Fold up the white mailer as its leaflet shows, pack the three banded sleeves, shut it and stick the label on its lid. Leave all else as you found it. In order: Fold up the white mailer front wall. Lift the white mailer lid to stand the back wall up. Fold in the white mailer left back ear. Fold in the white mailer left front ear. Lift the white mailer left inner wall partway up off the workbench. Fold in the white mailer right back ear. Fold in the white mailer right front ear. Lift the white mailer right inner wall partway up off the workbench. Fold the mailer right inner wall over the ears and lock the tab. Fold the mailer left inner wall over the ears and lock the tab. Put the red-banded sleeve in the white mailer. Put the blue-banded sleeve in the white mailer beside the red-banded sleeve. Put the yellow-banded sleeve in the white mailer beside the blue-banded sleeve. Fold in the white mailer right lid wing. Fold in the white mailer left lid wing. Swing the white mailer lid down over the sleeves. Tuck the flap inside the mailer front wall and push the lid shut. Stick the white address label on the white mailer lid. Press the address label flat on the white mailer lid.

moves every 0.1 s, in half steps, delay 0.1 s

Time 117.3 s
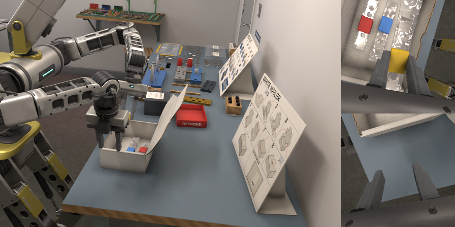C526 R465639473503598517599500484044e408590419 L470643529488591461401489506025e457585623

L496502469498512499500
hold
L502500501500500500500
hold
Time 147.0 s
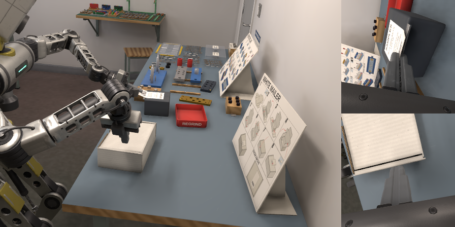C526 R475639487507590543599500484000e412618434 L476649615594534498466594500000e381608669

L502456501501500530500
L498460499500500527500e506460496
L500462500501500525500
L501458498501500525500
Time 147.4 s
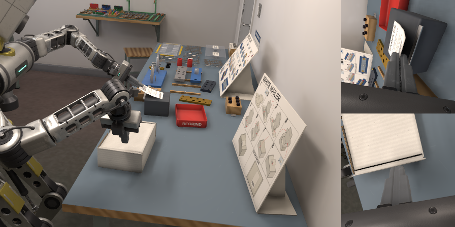C526 R475639487507590543599500484000e412618434 L477642615585552498448585501000e382601669

L506430492501502525500
L511406479501506525500
L506424438502510523500
L501464400500510522500e572444446
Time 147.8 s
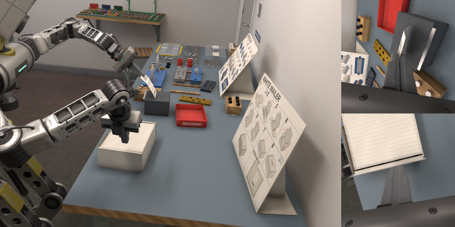C526 R475639487507590543599500484000e412618434 L478627613575566497434575503000e386592666

L498492378500508522500e580448433
L497502376503508521500e581456422
L495506375502508519500e577466418
L497506376500506513500e571472412
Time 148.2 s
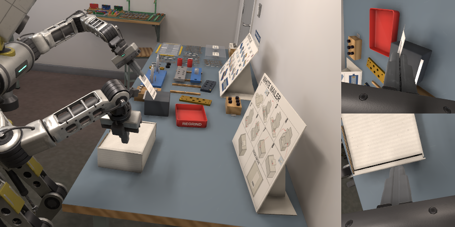C526 R475639487507590543599500484000e412618434 L478623589562578494423563509000e403581652

L497506376e562476408
L496508377501500503500
L496506377
L495504375
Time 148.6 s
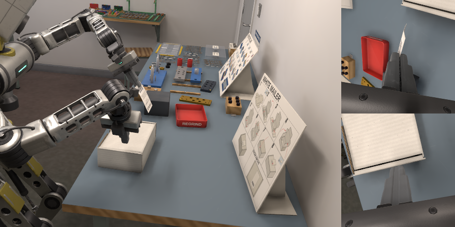C526 R475639487507590543599500484000e412618434 L477624560557582493419557511000e419576627

L495504375498502499500e533494394
L496506377e524494389
L496506377e517500386
R500500500 L497506380e508506386
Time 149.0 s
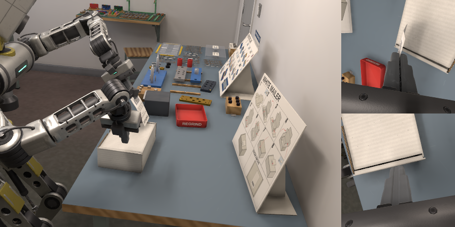C526 R475639487507590543599500484000e412618434 L477625536557582492419557511000e424575609

L496504404
L497502434
L500500469
L501500489
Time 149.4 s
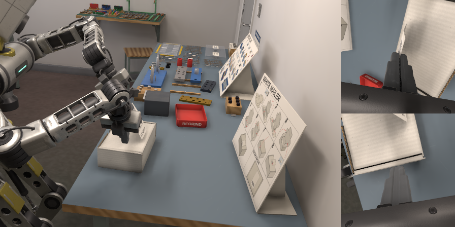C526 R475639487507590543599500484000e412618434 L476626516557582492419557511000e425576589

hold
hold
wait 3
L502500501
hold
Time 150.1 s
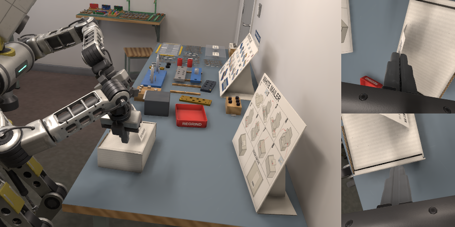C526 R475639487507590543599500484000e412618434 L476626514557582492419557511000e425577588

hold
hold
L497510501
L495522502
L487526503
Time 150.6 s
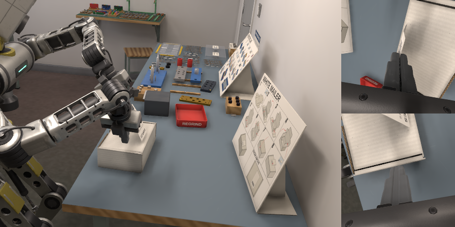C526 R475639487507590543599500484000e412618434 L476627514557582492419558511000e425577588

L479524503
L471526504
R501500503 L470530503
R500502518505500498500 L471536504
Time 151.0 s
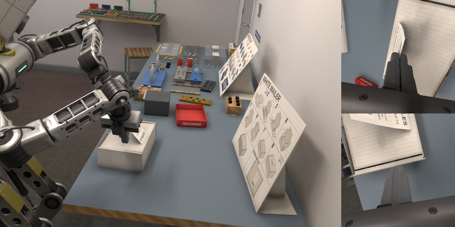C526 R475639487507590543599500484000e412618434 L472632515557582492419558511000e426578589

R498504539510498498500 L476540504
R495508560514498498500 L480542504
R495510573514498498500 L486540502e504510497
R496510581514498498500 L491536500e503508495
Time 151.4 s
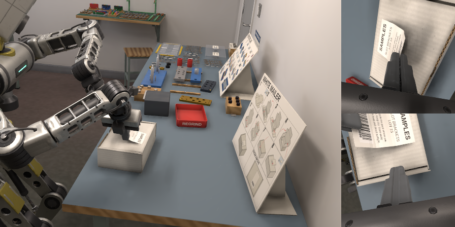C526 R475641496508586550599500485000e413621436 L466642516557582492419558511000e427581590

R497510581512500499500 L496528500
R497518577512500499500 L497518501
R496528567514498498500
R496534538514498498500 L500500500
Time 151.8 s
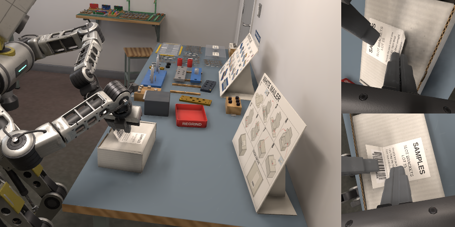C526 R474643511508582556599500485000e416625440 L465647516557582492419558511000e427582589

R501534512513500497500
R500530500508500497500
R500524500
R500512500
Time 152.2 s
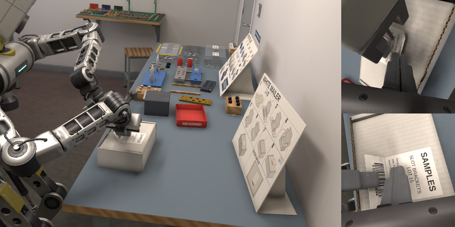C526 R474650517509577564599500486000e414630441 L465647516557582492419558511000e427582590

hold
hold
L500500500500500500524
hold
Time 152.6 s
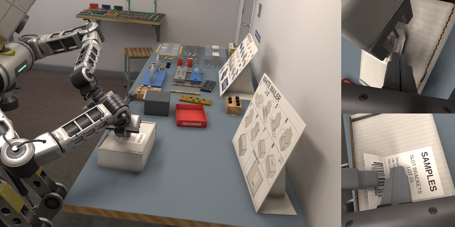C526 R473650517510576564599499486000e413631440 L465647516557582492419558511005e427583590

hold
hold
L497494501
L490482502
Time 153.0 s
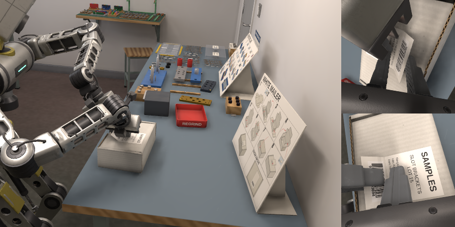C526 R473650517510576564599499486000e413631440 L465646516557582492419558511024e427582590

L481472502
L478468504
L490482502502500510476
L517510497504498524500
